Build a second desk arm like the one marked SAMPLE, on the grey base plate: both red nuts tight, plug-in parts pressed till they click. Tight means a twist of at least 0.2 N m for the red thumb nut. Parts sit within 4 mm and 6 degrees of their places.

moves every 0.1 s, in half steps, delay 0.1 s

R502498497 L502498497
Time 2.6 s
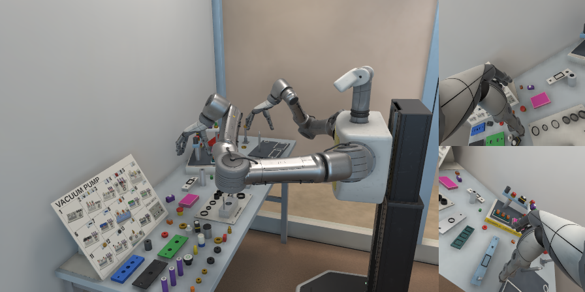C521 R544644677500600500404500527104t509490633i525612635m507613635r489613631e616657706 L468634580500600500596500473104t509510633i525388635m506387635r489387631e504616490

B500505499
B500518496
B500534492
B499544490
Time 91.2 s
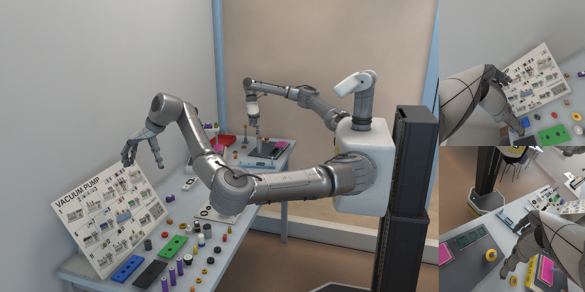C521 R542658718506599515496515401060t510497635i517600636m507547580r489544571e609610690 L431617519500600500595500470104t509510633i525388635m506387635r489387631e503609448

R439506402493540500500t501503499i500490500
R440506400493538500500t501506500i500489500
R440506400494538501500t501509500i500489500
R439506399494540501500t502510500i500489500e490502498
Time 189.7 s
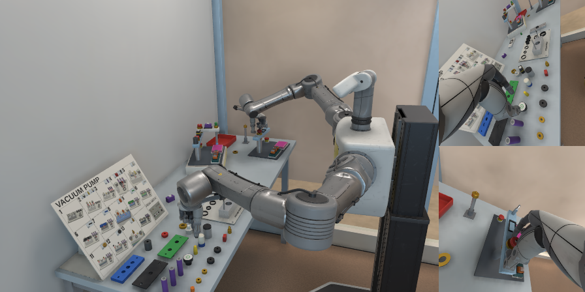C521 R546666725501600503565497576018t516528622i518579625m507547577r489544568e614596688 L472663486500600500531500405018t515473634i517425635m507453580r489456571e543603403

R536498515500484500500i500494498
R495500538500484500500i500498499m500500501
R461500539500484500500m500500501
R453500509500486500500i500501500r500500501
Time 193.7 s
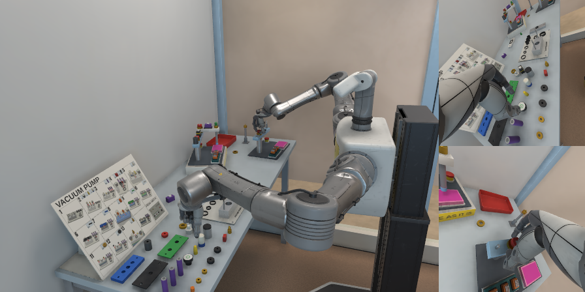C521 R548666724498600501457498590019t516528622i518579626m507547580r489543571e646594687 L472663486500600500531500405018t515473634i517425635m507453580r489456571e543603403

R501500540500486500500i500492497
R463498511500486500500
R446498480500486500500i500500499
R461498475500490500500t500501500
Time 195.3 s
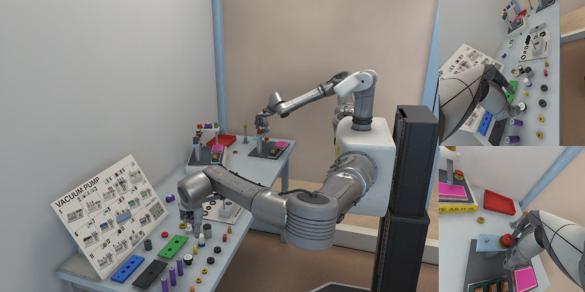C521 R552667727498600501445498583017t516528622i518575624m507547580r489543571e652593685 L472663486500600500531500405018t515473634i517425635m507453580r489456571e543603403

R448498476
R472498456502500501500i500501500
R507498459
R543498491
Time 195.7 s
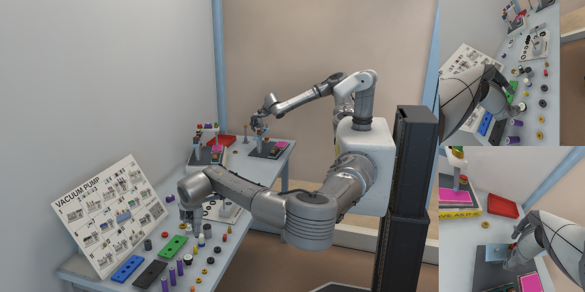C521 R545667724498600501445498583016t516528623i518573623m507547580r489543571e646594687 L472663486500600500531500405018t515473634i517425635m507453580r489456571e543603403

R553496522
R532500542
R500500539i500492499
R463498508
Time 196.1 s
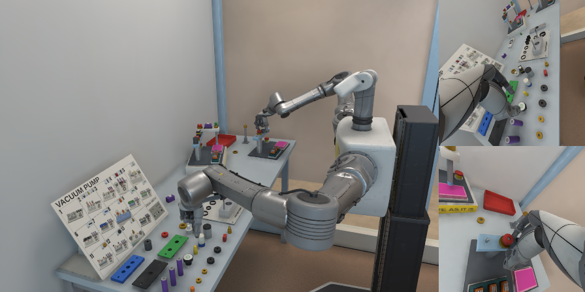C521 R551667728498600501445498583016t516528623i518575624m507547580r489543571e652593685 L473663486500600500531500405018t515473634i517425635m507453580r489456571e543603403

R448498476i500499500
R472498456i500501500
R509498460
R543496491
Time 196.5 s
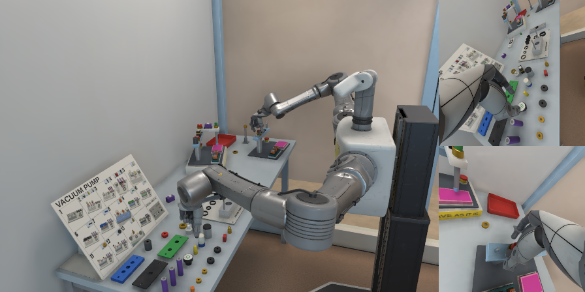C521 R545667724498600501445498583016t516528623i518573624m507547580r489543571e646595687 L472663486500600500531500405018t515473634i517425635m507453580r489456571e543603403

R553496522
R532500542i499497499
R500500539i499492498
R463498508i500497499
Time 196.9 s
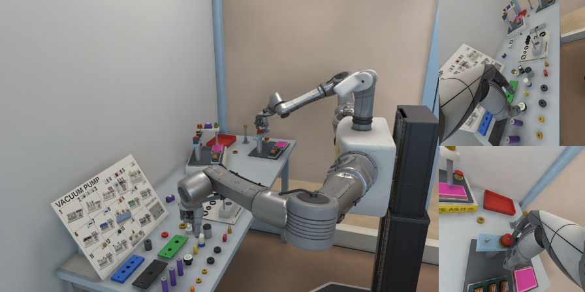C521 R551667728498600501445498583016t516528622i517574624m507547580r489543571e652594685 L473663486500600500531500405018t515473634i517425635m507453580r489456571e543603403

R448498476
R472498456
R507498459t501504499i500501500
R543496491
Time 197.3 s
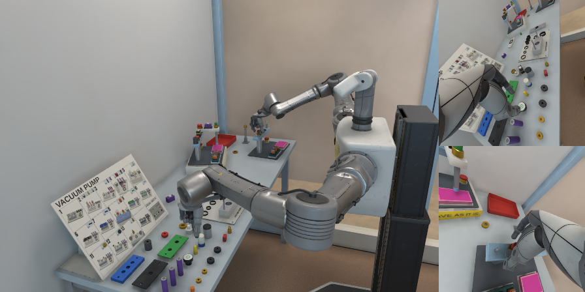C521 R545667724498600501445498583016t516528623i518573623m507547580r489543571e646595687 L472663486500600500531500405018t515473634i517425635m507453580r489456571e543603403

R554496523
R534500543
R498500538i500493498
R461498507
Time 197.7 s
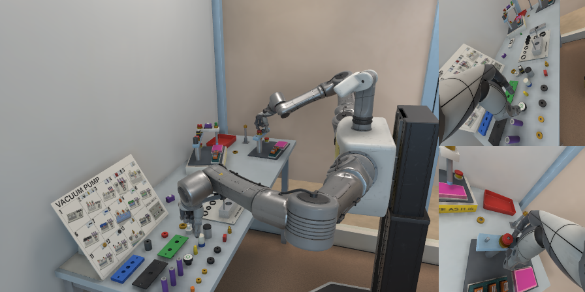C521 R552667728498600501445498583016t516529622i518575624m507547580r489543571e652594685 L473663486500600500531500405018t515473634i517425635m507453580r489456571e543603403

R448498476i500499500e454500510
R474498457t500501500
R506496460
R544500489
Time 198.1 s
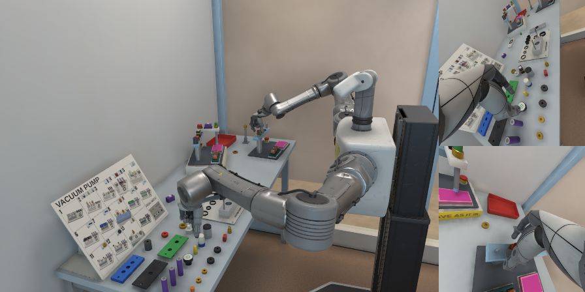C521 R545667724498600501445498583016t516528622i518573623m507547580r489543571e646594687 L472663486500600500531500405018t515473634i517425635m507453580r489456571e543604403

R554498523
R534500543
R500500539i500493498
R463498508
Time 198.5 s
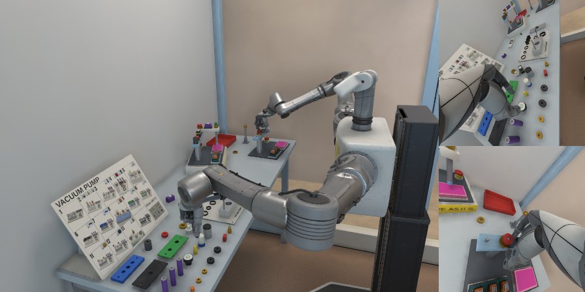C521 R552667728498600501445498583016t516528622i518574624m507547580r489543571e652594685 L473663486500600500531500405018t515473634i517425635m507453580r489456571e543603403

R448498476
R472496456i500500501
R509498460
R544498489
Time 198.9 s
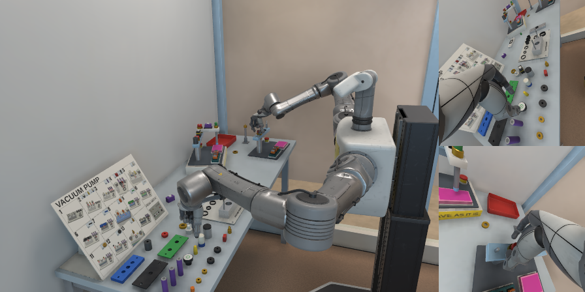C521 R545667724498600501445498583016t516527622i518573624m507547580r489543571e646594687 L472663486500600500531500405018t515473634i517425635m507453580r489456571e543603403

R553498522
R532500542i499497499
R500500539i500492498
R463498508
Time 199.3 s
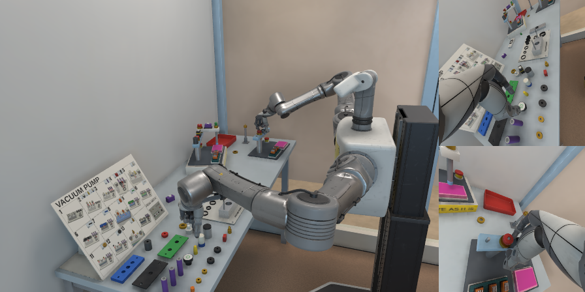C521 R551667728498600501445498583016t516528622i517574624m507547580r489543571e652594685 L473663486500600500531500405018t515473634i517425635m507453580r489456571e543603403

R448498476i500500499
R472496456i500501500
R509498460
R545498492
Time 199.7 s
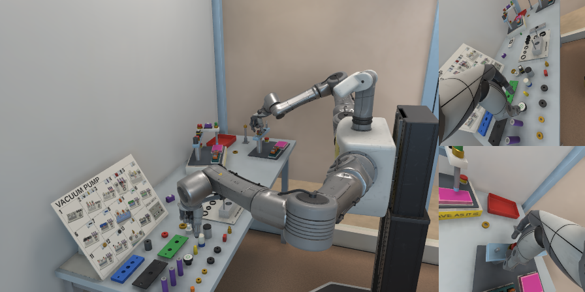C521 R545667724498600501445498583016t516527622i518573623m507547580r489543571e646594687 L472663486500600500531500405018t515473634i517425635m507453580r489456571e543603403

R554498523
R532500542
R498500538i500493498
R463498508
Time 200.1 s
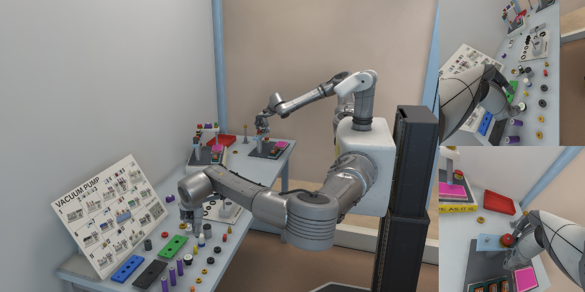C521 R551667728498600501445498583016t516528622i518574624m507547580r489543571e652594685 L473663486500600500531500405018t515473634i517425635m507453580r489456571e543603403

R446498480i500499500
R459496474
Rt501505499
hold
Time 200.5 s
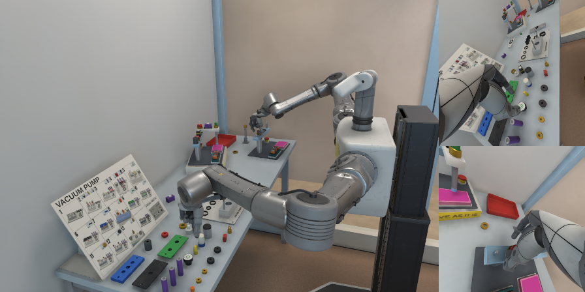C521 R543667726498600501445498583017t516527622i518573624m507547580r489543571e645595687 L472663486500600500531500405018t515473634i517425635m507453580r489456571e543603403

Rt500501500
hold
Rt500499500
R508498489
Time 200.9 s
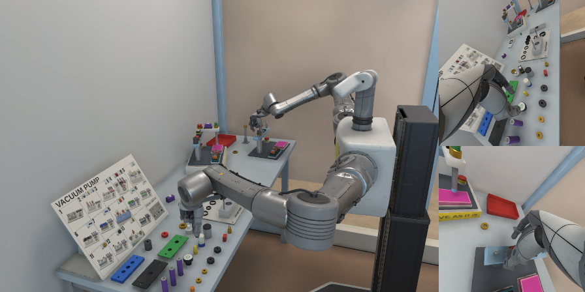C521 R543667726498600501445498583015t516529622i518573624m507547580r489543571e645595687 L472663486500600500531500405018t515473634i517425635m507453580r489456571e543603403

R519498472
R536498479
R551498507
R543500532
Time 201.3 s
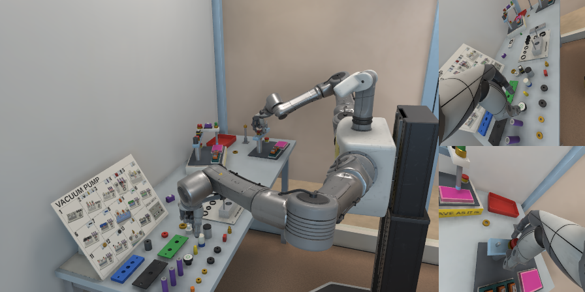C521 R548667723497600501444497583017t516528622i518576625m507547580r489543571e649594686 L472663486500600500531500405018t515473634i517425635m507453580r489456571e543603403

R520502545
R480498525i500494498
R450498492i500499499
R456498465
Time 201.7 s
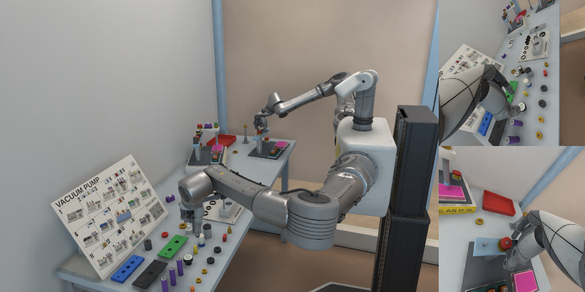C521 R549667729498600501445498583016t516527622i518573623m507547580r489543571e650594686 L473662486500600500531500405018t515473634i517425635m507453580r489456571e543603403

R489498453t501504500i500501500
R528498473
R555496509t500501500
R545498534
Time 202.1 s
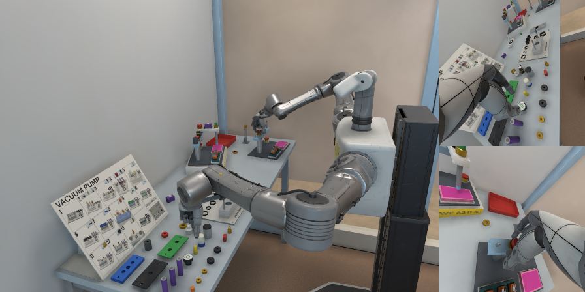C521 R548667723497600501444497583017t516528622i518576624m507547580r489543571e649594686 L472663486500600500531500405018t515473634i517425635m507453580r489456571e543603403

R518502544i499493499
R478500524i500494499
R450498492i500498500
R458498466i500501500
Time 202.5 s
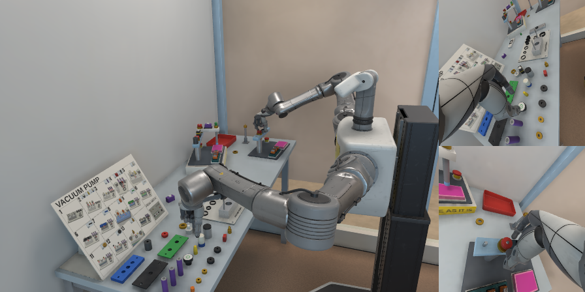C521 R549668729498600501445498583016t516527622i518573623m507547580r489543571e649594686 L473663486500600500531500405018t515473634i517425635m507453580r489456571e543603403

R489496453i500501500
R527498472t501503500
R553498508t500501500
R545498534
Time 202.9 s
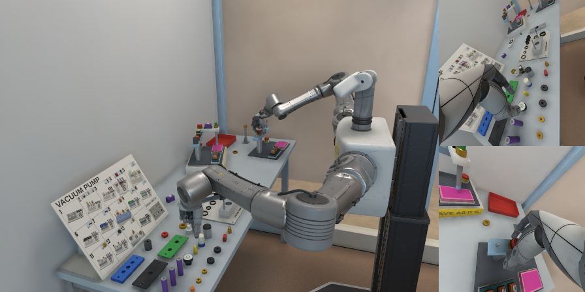C521 R547667723497600501444497583017t516528622i518576624m507547580r489543571e649594686 L472663486500600500531500405018t515473634i517425635m507453580r489456571e543603403

R520500545i499494499
R482500526i500493499
R450500492i500498500e450502512
R456498465i500501500
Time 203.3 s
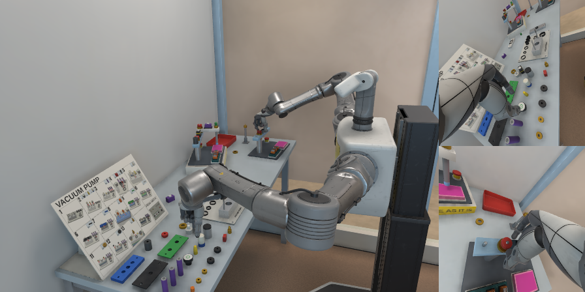C521 R549668729498600501445498583016t516527622i518572624m507547580r489543571e650594686 L473663486500600500531500405018t515473634i517425635m507453580r489456571e543603403

R487494452i500501500
R528500473
R553496508
R545498534
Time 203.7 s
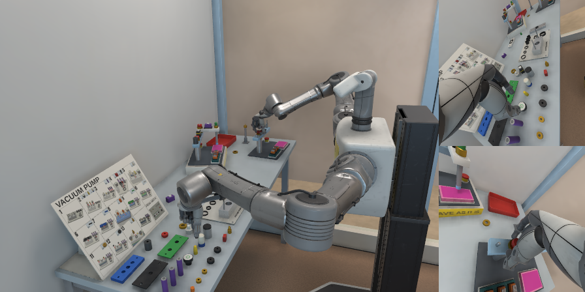C521 R547667723497600501444497583017t516528622i518575624m507547580r489543571e648594686 L472663486500600500531500405018t515473634i517425635m507453580r489456571e543603403

R522500549
R488500531i499494498
R452498491
R456498465i500499500
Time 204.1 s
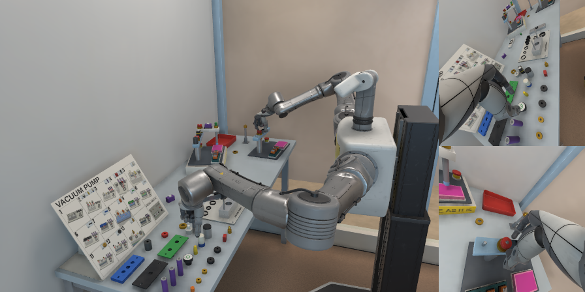C521 R549668730498600501445498583016t516528622i518573623m507547580r489543571e650594686 L473662486500600500531500405018t515473634i517425635m507453580r489456571e543603403

R485496451i500501500
R525498471
R554496506
R545498534
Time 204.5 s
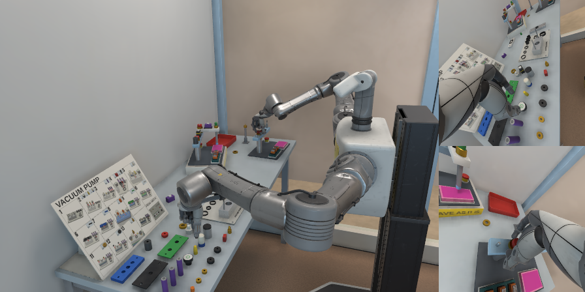C521 R547667723497600501444497583017t516528622i518576624m507547580r489543571e648594686 L472663486500600500531500405018t515473634i517425635m507453580r489456571e543603403

R520500548i499495499
R485498529i499493499
R451498493i500498500
R459496474
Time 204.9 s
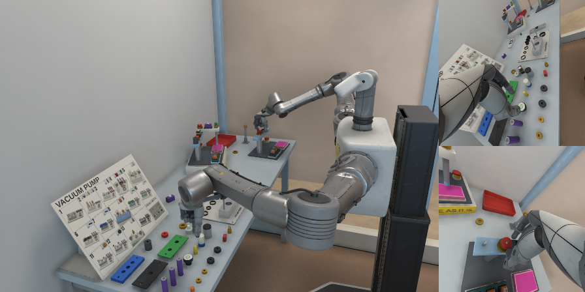C521 R549667729498600501445498583016t516528622i518573623m507547580r489543571e650594686 L473662486500600500531500405018t515473634i517425635m507453580r489456571e543603403

R496490478i500501500
R525488493t501504499
R523488499
R508490498
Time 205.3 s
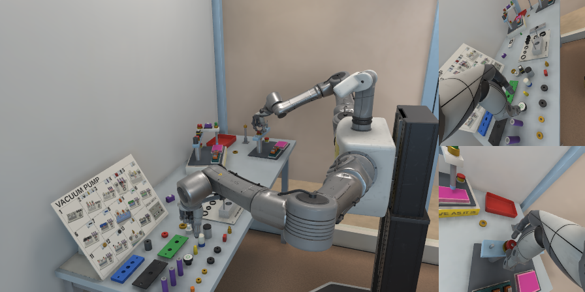C521 R548666726498600501445498583016t516528622i518573624m507547580r489543571e649594686 L472663486500600500531500405018t515473634i517425635m507453580r489456571e543603403

hold
Rt500499500
hold
hold
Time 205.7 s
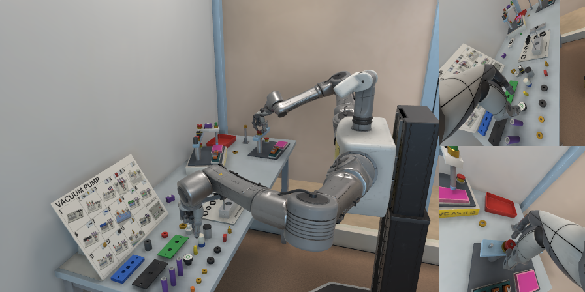C521 R548665726498600501445498583016t516528622i518574624m507547580r489543571e649594686 L472663486500600500531500405018t515473634i517425635m507453580r489456571e543603403

hold
hold
Rt500500501i500501502m500500501
Rt498494507i499510508m499501510
Rt496480512i502524512m498515537
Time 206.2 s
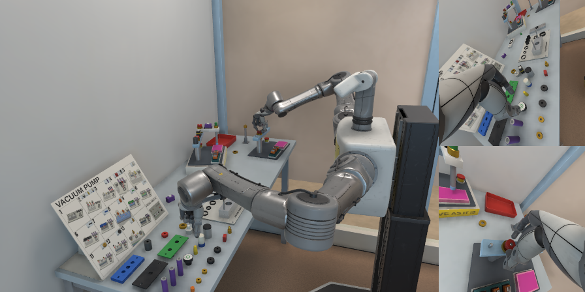C521 R548665726498600501445498583017t516528623i517575625m507547581r489543571e649594686 L472663486500600500531500405018t515473634i517425635m507453580r489456571e543603403

Rt494468510i506532509m499539550
Rt495471504m500561540
Ri506512499m502545518
Rt499492498i503505498m502535505
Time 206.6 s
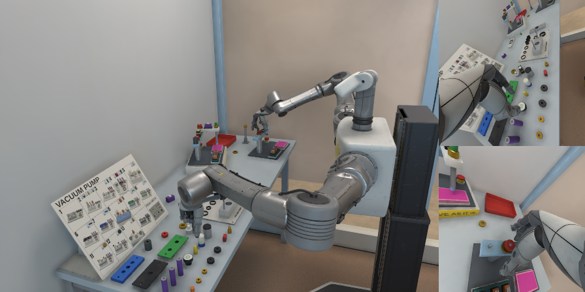C521 R548665726498600501445498583089t509495634i523609636m506592634r489543571e650594686 L472663485500600500531500405018t515473634i517425635m507453580r489456571e543603403

R502500501i502503499m501512500
hold
Rt501505501i501500500m500493500
Rt501509501i501496500m500488500
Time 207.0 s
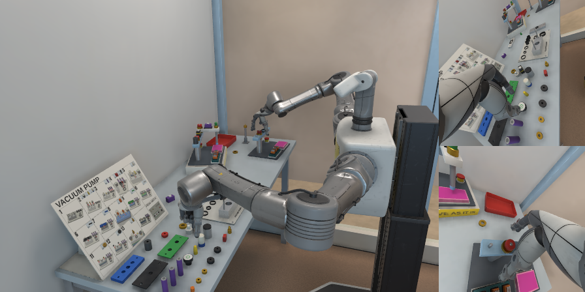C521 R548665726498600501445498583104t509490633i525610636m507612635r489543571e649594686 L472663486500600500531500405018t515473634i517425635m507453580r489456571e543603403

Rt502511501i500493500m500489500
Rt502511500i500494499m500491500
Rt502510500m500491500
Rt502510500i500496499m500489500
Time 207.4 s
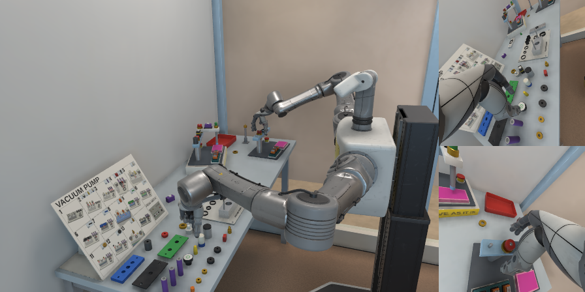C521 R548665726498600501445498583079t511504634i525600636m507598635r489543571e649594686 L472663486500600500531500405018t515473634i517425635m507453580r489456571e543603403

Rt502510500i500493500m500489500
Rt502510500i500490500m500489500
Rt502510500i500490500m500489500
Rt501509500i500490500m500490500
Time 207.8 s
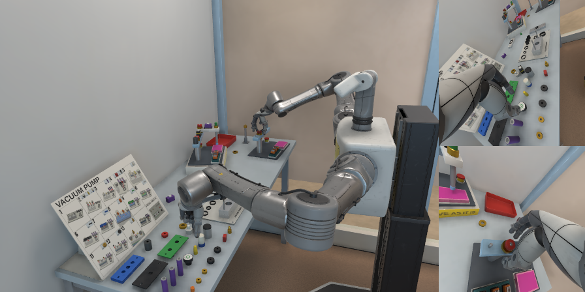C521 R548665726498600501445498583055t513516634i525592636m507584635r489543571e649594686 L472663486500600500531500405018t515473634i517425635m507453580r489456571e543603403

Rt501508500i500490500m500495500
Rt500502500i500490500m500497500
Rt500502500i500494500
Rt500502500i500495500
